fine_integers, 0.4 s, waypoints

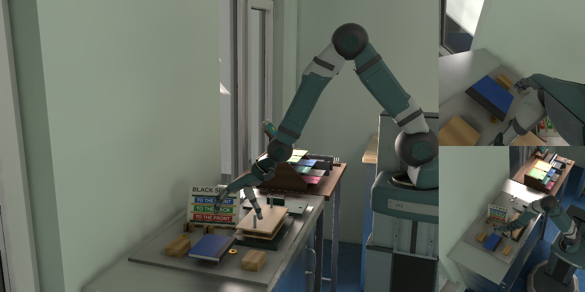R 201 -476 148, 10 -1 -99, 12 -99 3, 96, tips 15 -21 118, 21 114 120, 4 114 121. Base. Camera 1411 74 667, -87 -44 -22, -45 89 -2
20091,-47617,14847,31123,1906,1572,9600,1492,-2134,11846,2126,11386,11998,429,11429,12127,0,0,0

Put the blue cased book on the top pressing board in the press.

24755,-53671,11882,31138,1579,2509,9600,1492,-1652,12058,2128,10981,12189,428,11129,12327,13,0,5
